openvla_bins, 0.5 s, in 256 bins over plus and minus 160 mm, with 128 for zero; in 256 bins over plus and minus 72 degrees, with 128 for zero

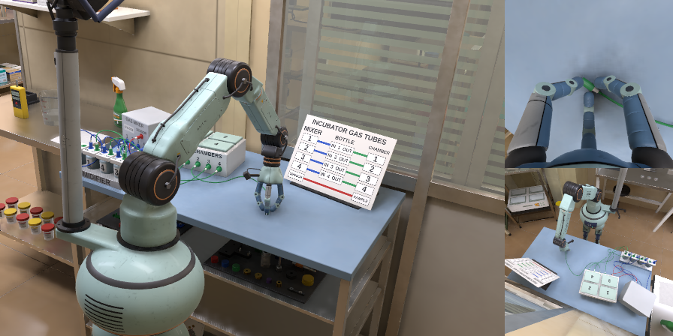R 53 139 1805, -8 98 16, 12 -15 98, 20, tips 0 -18 146, 15 9 146, -15 9 146. Base. Camera 897, 5 -91 -42

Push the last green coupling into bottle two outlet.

128 131 129 128 128 128 36 128 129 128 128 128 128 128 128 128 128 128 128
